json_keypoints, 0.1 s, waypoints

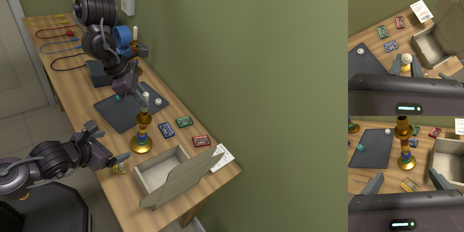R 423 2 148, 62 51 -60, 63 -77 0, 103. L 526 86 252, 57 -14 -81, -23 -97 0, 19. Base. Camera 434 -366 713, 27 61 -74, 96 -22 17
{"right": {"points": [348.7, -58.6, 220.0, 384.1, 49.7, 147.7, 462.0, -45.5, 148.0]}, "left": {"points": [456.8, 102.8, 348.5, 521.3, 67.4, 251.7, 530.2, 105.4, 251.6]}, "base": [0.0, 0.0, 0.000]}

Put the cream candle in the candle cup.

{"right": {"points": [348.1, -57.9, 220.3, 383.6, 50.0, 147.6, 461.5, -45.1, 148.5]}, "left": {"points": [457.1, 102.4, 334.5, 522.7, 70.3, 237.8, 530.0, 102.8, 237.8]}, "base": [-0.8, 0.1, 0.000]}
